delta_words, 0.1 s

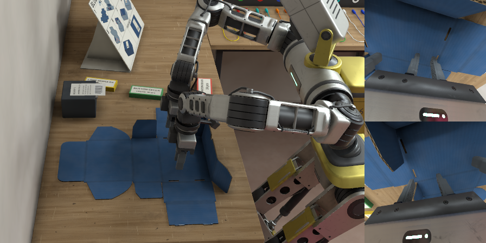R 19 1036 1458, -13 99 -1, 10 0 -100, 55. L 48 1049 1322, -11 99 3, 11 4 -99, 28. Base. Camera 1093, 3 57 82, 100 -5 0

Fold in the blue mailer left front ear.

R right 8 down 31 near 17 tipaway 0 L right 37 up 34 near 13 tipaway 4 ccw 1 tipright 2 close 28
